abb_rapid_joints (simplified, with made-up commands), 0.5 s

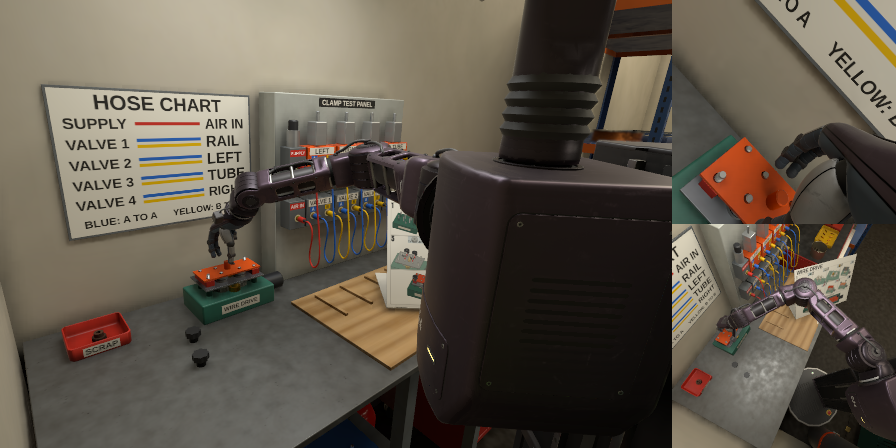R joints 93 77 -107 85 59 -52 61, 505 -504 139, 0 0 -100, 79 -61 0, 46, tips 12 10 105, 20 69 105, 5 69 105, -9 34 53, -18 33 47. Torso joints 727. Base. Camera 203 325 497, 4 -95 -30, -100 -5 4
MoveAbsJ [92.6,76.9,-107.4,84.9,59.0,-52.5,60.5], v10, fine, tool0;
g_MoveTo 46.3;
Set_thumb [12.1,9.9,104.7];
Set_index [20.4,68.5,105.5];
Set_middle [4.7,69.0,104.9];
Set_ring [-8.6,34.1,52.9];
Set_little [-18.4,33.3,46.9];
Set_torso [726.6];
Set_base [0.0,0.0,0.0];

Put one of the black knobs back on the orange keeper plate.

MoveAbsJ [89.0,75.6,-105.2,88.2,83.9,-37.1,10.2], v200, fine, tool0;
g_MoveTo 46.5;
Set_thumb [12.1,9.8,104.1];
Set_index [20.5,68.7,105.4];
Set_middle [4.7,69.1,104.8];
Set_ring [-8.7,34.1,54.9];
Set_little [-17.9,32.5,49.8];
Set_base [0.1,0.1,0.0];
